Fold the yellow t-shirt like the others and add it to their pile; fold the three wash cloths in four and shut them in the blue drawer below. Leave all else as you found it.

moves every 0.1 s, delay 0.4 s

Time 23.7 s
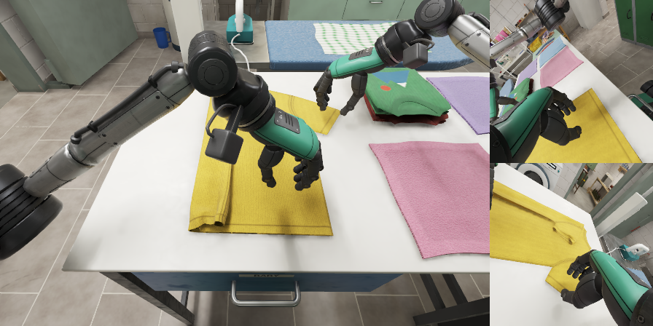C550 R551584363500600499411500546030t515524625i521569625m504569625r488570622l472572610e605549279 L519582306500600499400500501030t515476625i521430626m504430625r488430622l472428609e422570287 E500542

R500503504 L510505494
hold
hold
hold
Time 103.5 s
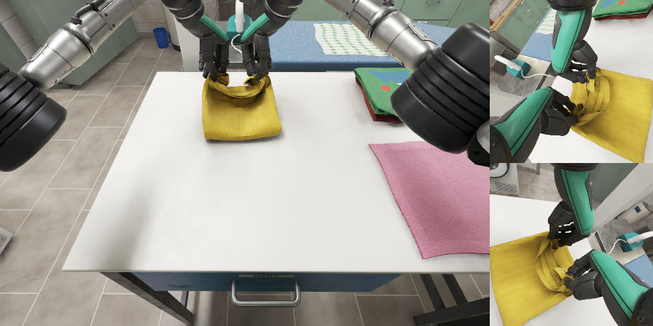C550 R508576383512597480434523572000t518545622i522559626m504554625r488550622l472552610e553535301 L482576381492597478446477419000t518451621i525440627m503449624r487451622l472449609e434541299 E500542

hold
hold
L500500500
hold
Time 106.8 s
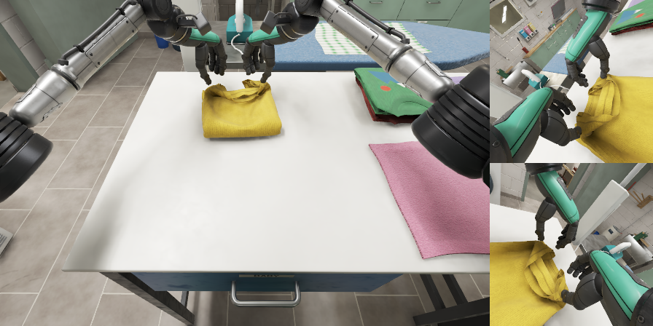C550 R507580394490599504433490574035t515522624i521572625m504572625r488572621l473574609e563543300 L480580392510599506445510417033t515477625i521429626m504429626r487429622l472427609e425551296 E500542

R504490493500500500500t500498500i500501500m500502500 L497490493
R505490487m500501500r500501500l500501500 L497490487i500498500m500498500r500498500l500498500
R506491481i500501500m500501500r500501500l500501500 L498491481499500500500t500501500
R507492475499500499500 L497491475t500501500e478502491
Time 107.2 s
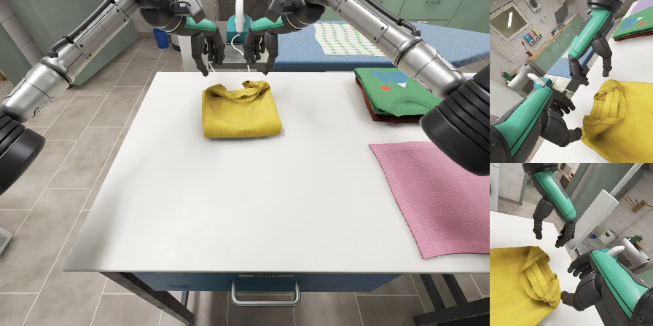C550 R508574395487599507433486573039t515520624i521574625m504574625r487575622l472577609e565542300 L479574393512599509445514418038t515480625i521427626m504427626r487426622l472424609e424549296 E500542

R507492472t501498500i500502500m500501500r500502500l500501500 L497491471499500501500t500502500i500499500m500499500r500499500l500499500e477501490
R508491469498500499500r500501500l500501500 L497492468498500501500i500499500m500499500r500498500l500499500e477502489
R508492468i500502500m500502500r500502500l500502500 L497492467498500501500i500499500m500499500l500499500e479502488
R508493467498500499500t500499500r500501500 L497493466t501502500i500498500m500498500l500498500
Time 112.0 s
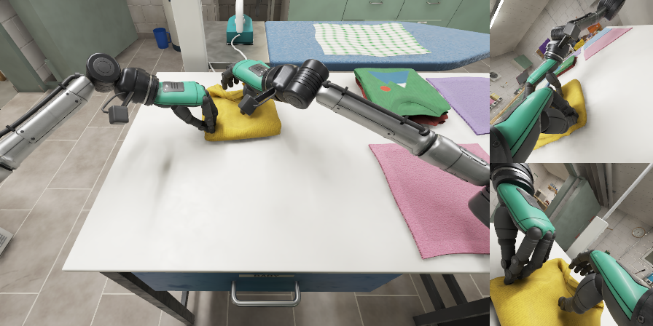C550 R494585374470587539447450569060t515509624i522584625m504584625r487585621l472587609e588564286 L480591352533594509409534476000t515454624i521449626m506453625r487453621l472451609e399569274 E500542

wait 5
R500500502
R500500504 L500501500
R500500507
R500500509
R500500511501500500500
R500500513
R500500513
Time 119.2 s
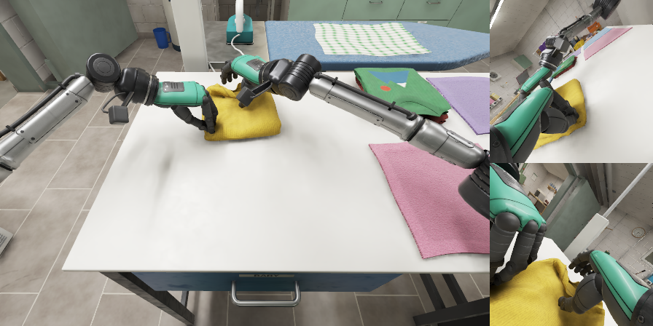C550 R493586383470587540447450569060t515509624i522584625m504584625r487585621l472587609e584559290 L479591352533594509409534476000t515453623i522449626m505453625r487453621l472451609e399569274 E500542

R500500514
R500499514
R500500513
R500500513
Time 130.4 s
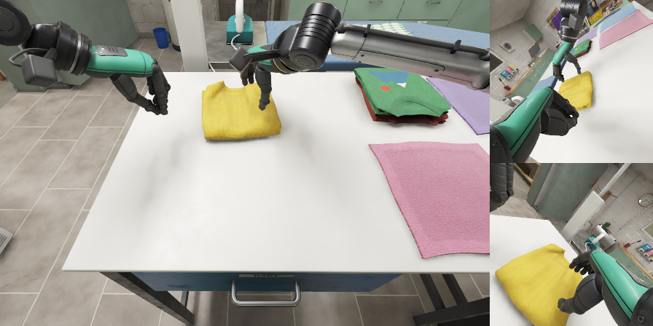C550 R504576365491597523460476589065t515507624i521586625m504587625r487587621l472590609e593535291 L457571343516598510417519447000t515456623i522447626m503451625r487449621l472447609e383554263 E500542

R494500480505505502500t500498500i500501500m500501500r500501500 L484495491498494502500
R494500483505504501500 L486496492498495502500
R495500486504504501500i500501500m500501500r500501500l500502499 L489497493498495502500
R496500490e497500502 L492498496
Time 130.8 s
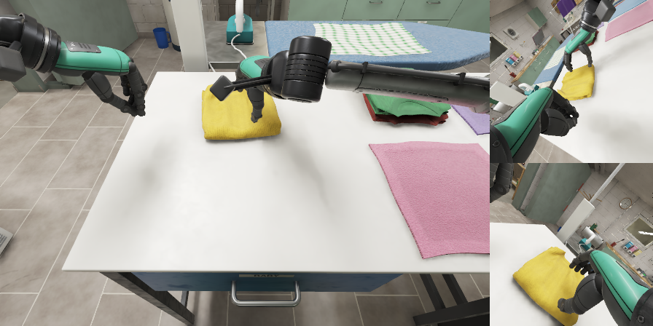C550 R501575355489594533470465589066t515506624i521587625m504587625r487588621l472590609e595537289 L448568338510599509423513437000t515456623i522448626m503451625r487449621l472447609e378549256 E500542

R498500494501502500500e498498502 L495498498499498501500
L497499499
R499500499500500500500
Lm501500500
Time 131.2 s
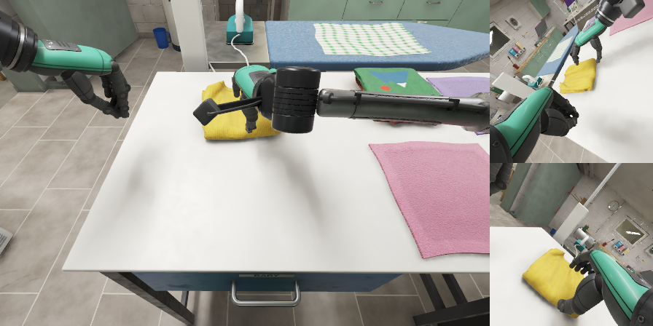C550 R499575349490591540477458588068t515505624i521588625m504588625r487589621l473588609e594539290 L443566335507600507428509431000t515456623i522448626m503451625r487449621l472447609e376545250 E500542

hold
Lt500499499
R500501500
R500503500499501500500 Li500502499
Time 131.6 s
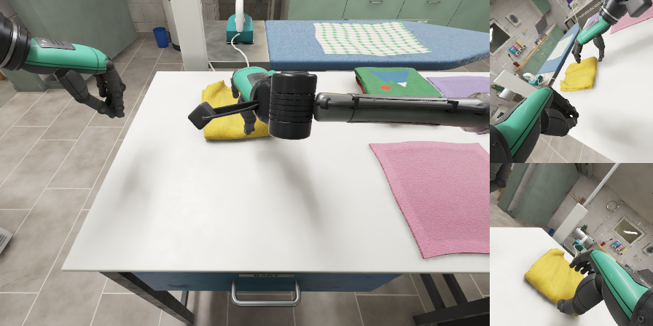C550 R498575348490591541477458588069t515505624i521588625m504589625r487589621l473588610e593539290 L442566335506600506429509430000t515456623i522448626m504451625r487449621l472447609e375544250 E500542

R500507500498502499500
R499509501497503499500
R499511501496503499500
R499513501496503499500
R499514501495504499500
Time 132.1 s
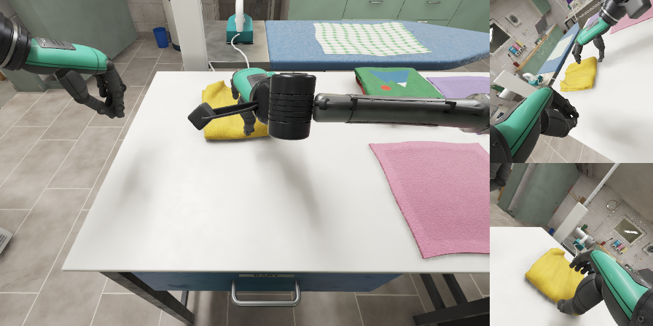C550 R498576348490591540478459589069t515505624i521588625m504589625r487589621l473588610e593539290 L442566335506600506429509430000t515456623i523448626m504451625r487449621l472447609e375544250 E500542

R499515501495504499500
R499514501495504499500
R498514500495504499500e492501504
R499511501496504500500
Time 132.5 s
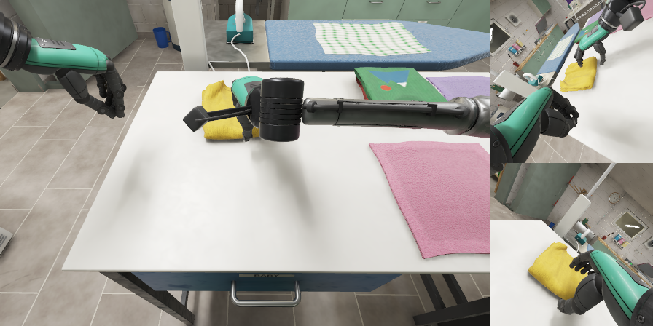C550 R498581348493593535481464591069t515505624i521588625m504589625r487589621l473588610e591541291 L442566335506600506429509430000t515456623i523448626m504451625r487449621l472447609e375544250 E500542

R499510501497503500500
R500507501498502500500
R500505500498501499500
hold
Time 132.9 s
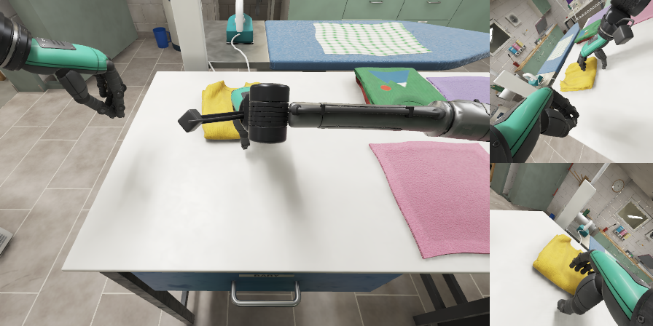C550 R497587348496596528487471595069t515505624i521588625m504589625r487589621l473588610e587542293 L442566335506600506429509430000t515456623i523448626m504451625r487449621l472447609e375545250 E500542

hold
hold
Rt500503500i500499500m500499500r500498500l500501500
Rt501511500i500495500m500497500
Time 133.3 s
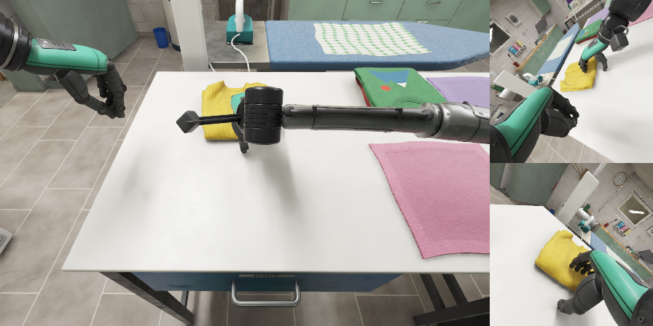C550 R497590349498597525489475596069t515505624i521588625m504589625r487589621l473588610e585543294 L442566335506600506429509430000t515456623i523448626m504451625r487449621l472447609e375545250 E500542

Rt500504500i500498500m500499500
Rt500499500m500499500l499501499
R500500501t500499500i500499500r500497500l500497500
Rt500506500i500497500m500498500
R499500502t500502500i500498500l500498500
R499500502t500502500i500496500m500495500r500496500l500497500
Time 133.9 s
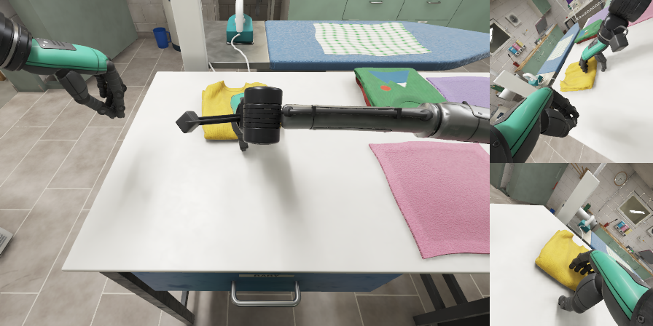C550 R497590349498597525489475596060t515511624i521585625m504587625r487587621l473589609e585543294 L442566335506600506429509430000t515456623i523448626m504451625r487449621l472447609e375544250 E500542

R500500502t500503500i500495500m500495500r500495500l500496500
R500501502i500495500m500495500r500495500l500496500
R500501503t500504500i500495500m500495500r500495500l500496500
R500501503t500504500i500496500m500495500r500495500l500496500
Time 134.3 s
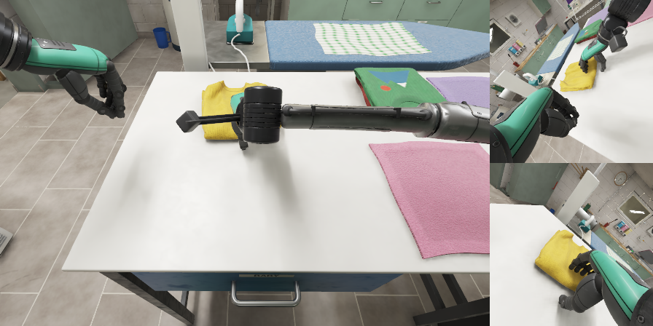C550 R497590349498597525489475596056t515513624i521584625m504585625r487585621l473586609e585543294 L442566335506600506429509430000t515456623i523448626m504451625r487449621l472447609e375544250 E500542

R500500504i500495500m500495500r500495500l500496500
R500500504t500504500i500496500m500495500r500496500l500496500
R499501504t500504500i500495500m500495500r500495500l500496500
R499501504t500504500i500496500m500495500l500496500
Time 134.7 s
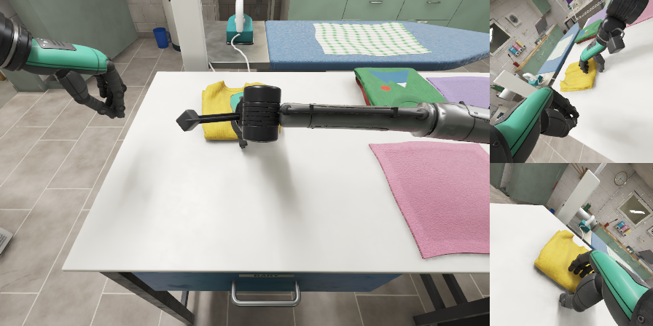C550 R497591350498597525489475596048t515516624i521578625m504579625r487579621l473580609e585544294 L442566335506600506429509430000t515456623i523448626m504451625r487449621l472447609e375544250 E500542

R500501504t500504500i500495500m500495500r500495500l500496500
R500501504t500504500m500495500r500496500l500495500
R500501504t500504500i500495500m500495500r500495500l500495500
R500501504t500505500m500496500l500495500
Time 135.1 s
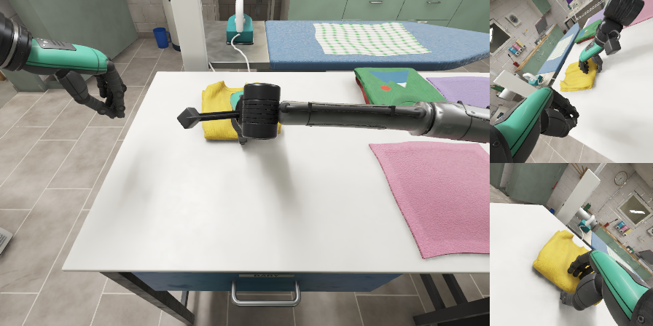C550 R497591352498597525489475596037t515520624i521572625m504573625r487573621l473575609e584544294 L442566335506600506429509430000t515456623i523448626m504451625r487449621l472447609e375545250 E500542

R499501504t500505500i500495500m500495500r500495500l500495500
R499501504t500505500l500496500
R499501504t500505500i500495500m500495500r500495500l500495500
R500501504t500505500i500495500m500495500r500495500l500495500
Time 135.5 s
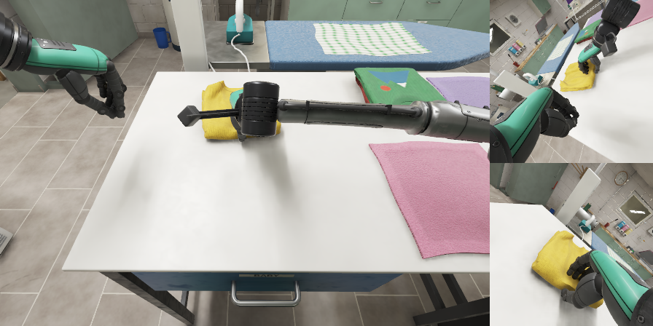C550 R497591354498597525489475596026t515525624i521566625m504566625r487567621l472569609e584544295 L442566335506600506429509430000t515456623i523448626m504451625r487449621l472447609e375545250 E500542

Rt500505500i500495500m500495500r500495500l500494500
Rt500505500i500494500m500495500r500495500l500494500
Rt500506500i500494500m500494500r500495500l500494500
Rt500507499i500493499m500494499r500495500l500494500 Lt499498500
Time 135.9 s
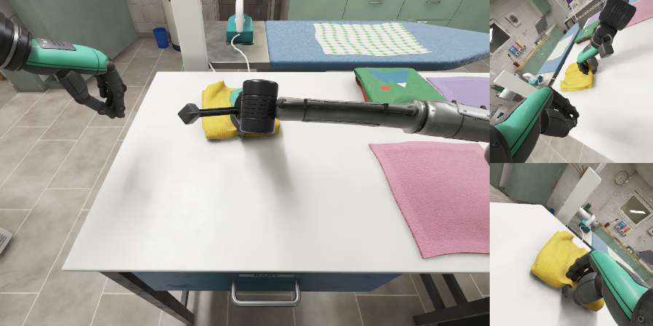C550 R497592355498597525489475596015t515531625i521561625m504561625r487562621l472563609e583544295 L442566335506600506429509430000t515456623i523448626m504451625r487449621l472447609e375545250 E500542

Rt500508499i500492498m500493499r500495500l500494500
Rt500508499i500493498m500494499r500494500l501495500
R500500500t500503499i500493498m500493499r501494500 Lt499498499i499503499
Rt501520493i499489496m501494497
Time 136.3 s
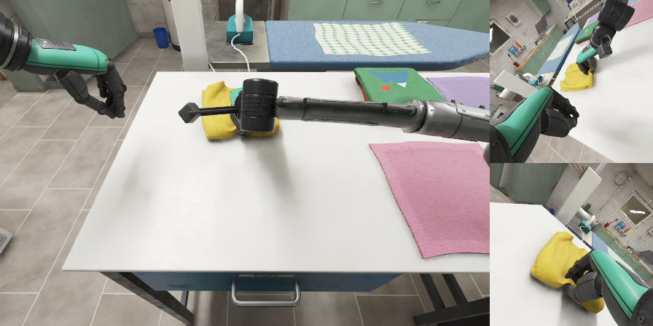C550 R497592356498597525489474596007t515534625i521556626m504556626r487555622l472556609e583544295 L442566335506600506429509430000t515456623i523448626m504451625r487449621l472447609e375545250 E500542

Rt504535484i498482492m501490494
Rt506544477i497477489m502488493r500499499
hold
Rm500487493
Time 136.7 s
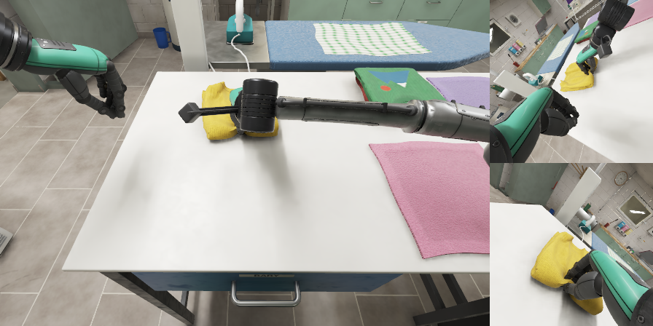C550 R497592356498597526489474596002t515535626i521553626m503551627r487549622l473549610e583544295 L442566335506600506429509430000t515456623i523447626m504450625r487449621l472447609e375545250 E500542

hold
Lm499500500
hold
hold
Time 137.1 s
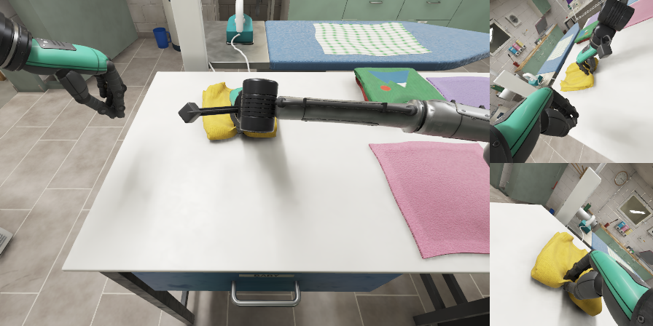C550 R497592356498597526489474596000t516538625i523552626m509552626r488547622l473549610e583544295 L442566335506600506429509430000t515456623i522448626m504451625r487449621l472447609e375545250 E500542

R500499500
R500497501
R500493501 Li500502500
R500490501
R499487501499500500500e500491501 Lt500499499m501500500
R499485501 Li499503499
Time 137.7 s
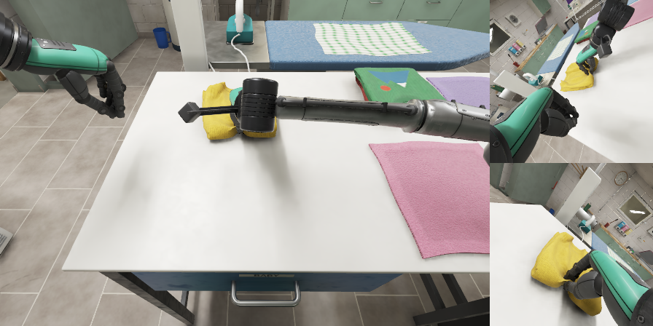C550 R497591356498597525489474596000t516539625i523552626m509552627r488547622l473549610e583544295 L442566335506600506429509430000t514456623i522448626m503451625r487449621l472447609e375545250 E500542

R499484502499500500500
R500485502
R500484503
R500483504499501500500
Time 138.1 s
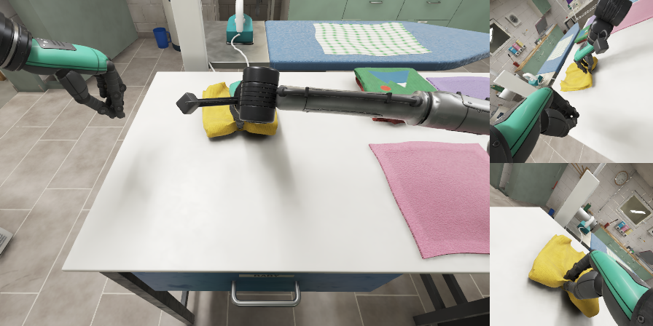C550 R496587356498597525489475596000t516539625i523552626m509552627r488547621l473549610e583543295 L442566335506600506429509430000t515456623i523448626m504451625r487449621l472447609e375545250 E500542

R500481506
R500480507
R500478508499500500500e496488502
R499477509499501500500e496486502
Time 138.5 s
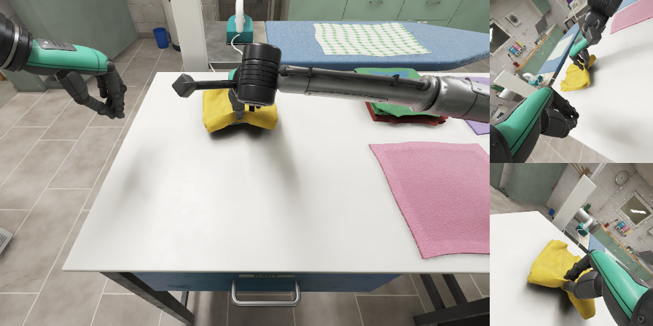C550 R496581357498597524489476596000t516539625i523552626m509552627r488547621l473549610e582540296 L442566335506600506429509430000t515457623i522448626m504451625r487449621l472447609e375545250 E500542

R499476509
R499477509499501500500
R500476509499501500500
R500476507499501500500
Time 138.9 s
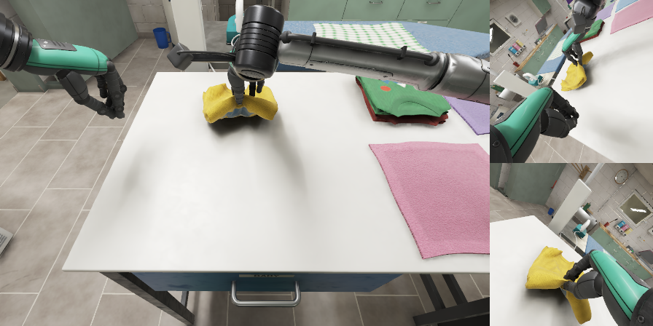C550 R496572361498597522490477597000t516539625i523552626m509552627r488547621l473549610e581536296 L442566335506600506429509430000t515457623i522448626m504451625r487449621l472447609e375545250 E500542

R500477505
R500478505500501500500
R500479503
R500478502499502500500
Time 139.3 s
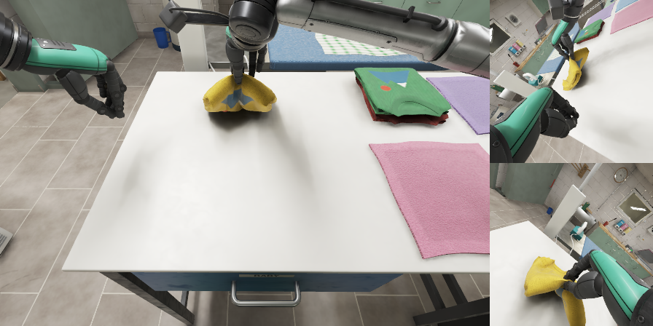C550 R496563364498598521491479597000t516539625i523552626m509552627r488547621l473549610e579531297 L442566335506600506429509430000t515457623i522448626m504451625r487449621l472447609e375544250 E500542

R501477501e495486500
R501477501499502500500
R501476501
R501475501499501500500
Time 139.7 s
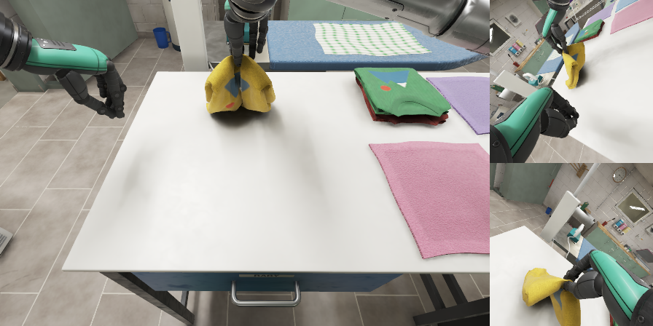C550 R496554366499598521492479598000t516539625i523552626m509552627r488547621l473549610e576528298 L442566335506600506429509430000t515457623i522448626m504451625r487449621l472447609e375544250 E500542

R501476501499501500500
R501477501499501500500
R501479501499501500500
R501481500499501500500
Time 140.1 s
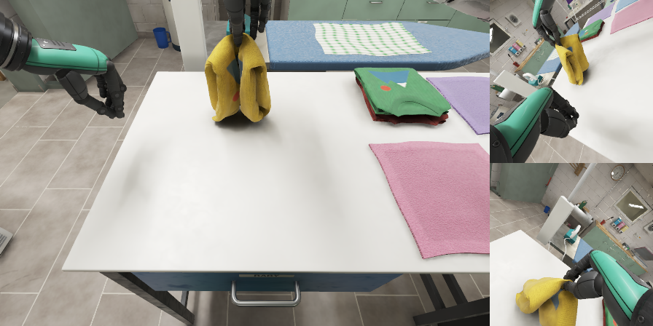C550 R496543366499598519495481598000t516539625i523552626m509552627r488547621l473549610e574522298 L442566335506600506429509430000t515457623i522448626m504451625r487449621l472447609e375545250 E500542

R502483500
R501485500500501500500
R501490501
R500494500500501499500
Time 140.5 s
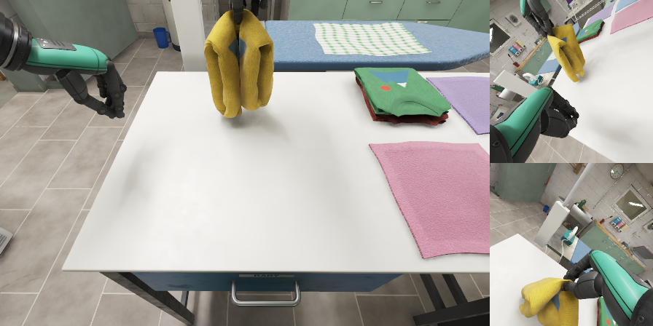C550 R497536367499598518496482598000t516539625i523552626m509552627r488547621l473549610e572519297 L442566335506600506429509430000t515457623i522448626m504451625r487449621l472447609e375544250 E500542

hold
hold
hold
R501499500
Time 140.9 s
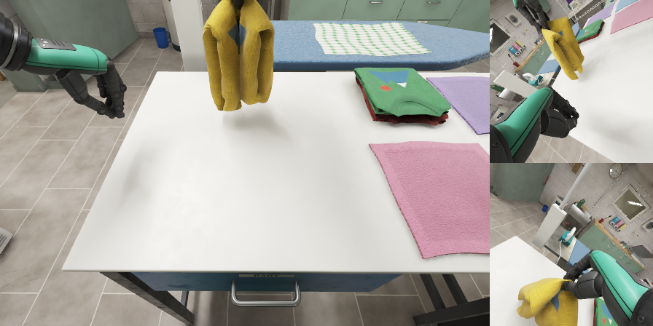C550 R497530367500599517497483598000t516539625i523552626m509552627r488547621l473549610e570516297 L442566335506600506429509430000t515457623i522448626m504451625r487449621l472447609e375544250 E500542

hold
hold
hold
hold
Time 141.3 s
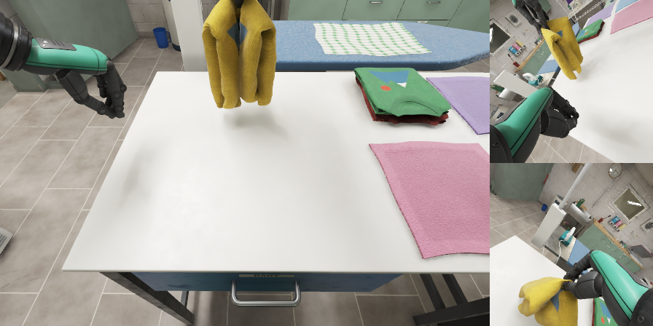C550 R497530367500599517497483598000t516539625i523552626m509552627r488547621l473549610e570516297 L442566335506600506429509430000t515457623i522448626m504451625r487449621l472447609e375545250 E500542

hold
hold
hold
hold
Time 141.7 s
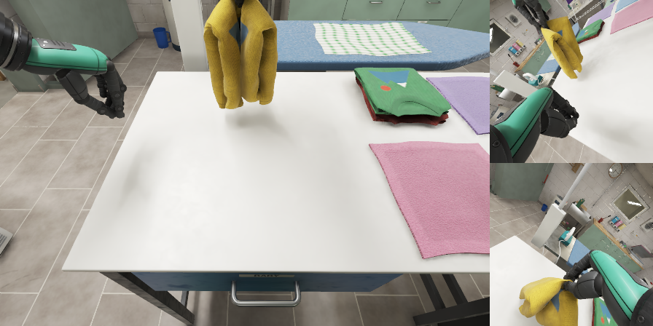C550 R497530367500599517497483598000t516539625i523552626m509552627r488547621l473549610e570516297 L442566335506600506429509430000t515457623i522448626m504451625r487449621l472447609e375545250 E500542

hold
hold
hold
hold
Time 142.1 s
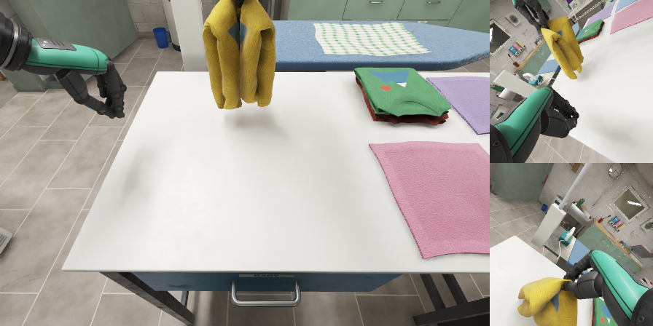C550 R497530367500599517498483598000t516539625i523552626m509552627r488547621l473549610e570516297 L442566335506600506429509430000t515457623i522448626m504451625r487449621l472447609e375545250 E500542

hold
hold
hold
hold
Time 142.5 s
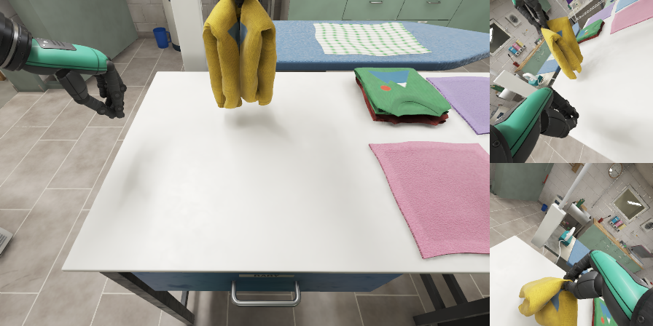C550 R497530367500599517498483598000t516539625i523552626m509552627r488547621l473549610e570516297 L442566335506600506429509430000t515457623i522448626m504451625r487449621l472447609e375545250 E500542

hold
hold
hold
hold
